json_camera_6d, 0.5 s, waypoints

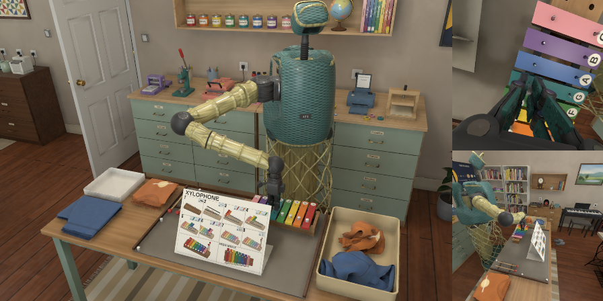R 234 269 1859, 4 88 48, 38 -46 80, 9. Base. Camera 1266, -5 -88 -48
{"arm": {"position": [0.234, 0.269, 1.859], "rotation": [-0.923, -0.149, 0.356, 0.383, -0.459, 0.802], "gripper": 0.009}, "base": [0.000, 0.000, 0.000]}

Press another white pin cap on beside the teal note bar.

{"arm": {"position": [0.234, 0.277, 1.864], "rotation": [-0.923, -0.150, 0.355, 0.383, -0.458, 0.802], "gripper": 0.000}, "base": [0.000, 0.000, 0.000]}
